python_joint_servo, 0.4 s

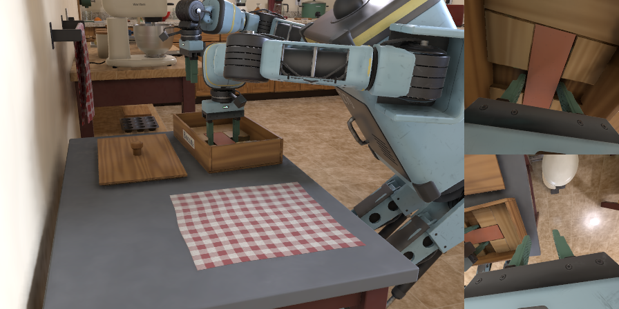R joints 136 61 -89 96 -83 100 -162, 528 -375 165, 0 1 -100, 30 -95 -1, 44. L joints 129 -10 -103 80 -83 77 16, 440 -136 21, 0 0 -100, 96 29 0, 64. Torso joints 291. Base. Camera 510 1111 416, -7 -94 -33, -100 8 0
right.servo_j([2.369, 1.068, -1.548, 1.680, -1.446, 1.748, -2.819])
right.gripper.move(0.044)
left.servo_j([2.250, -0.179, -1.799, 1.394, -1.446, 1.345, 0.273])
left.gripper.move(0.064)
torso.move(0.291)
base.move(0.000, 0.000, 0.000)

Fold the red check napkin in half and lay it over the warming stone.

left.servo_j([2.257, -0.178, -1.792, 1.398, -1.441, 1.352, 0.274])
left.gripper.move(0.070)
